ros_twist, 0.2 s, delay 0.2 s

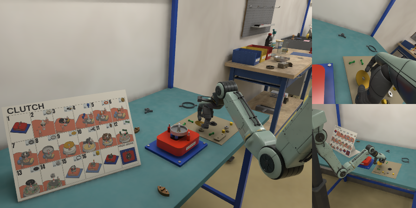R 582 -326 46, 11 7 -99, 67 -74 2, 31, tips 21 22 131, 21 91 133, 8 53 77, -14 51 68. Base. Camera 134 635 587, 56 -73 -39, -79 -61 3

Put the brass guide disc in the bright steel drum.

twist: {linear: {x: 0.012, y: 0.196, z: 0.131}, angular: {x: 0.00, y: 0.00, z: 0.00}}
gripper: {position: 0.016}
thumb: {thumb_x: 0.000, thumb_y: 0.000, thumb_z: 0.000}
index: {index_x: 0.000, index_y: 0.000, index_z: 0.000}
middle: {middle_x: 0.000, middle_y: 0.000, middle_z: 0.000}
ring: {ring_x: 0.000, ring_y: 0.000, ring_z: 0.000}
cmd_vel: {linear: {x: 0.000, y: 0.000}, angular: {z: 0.00}}
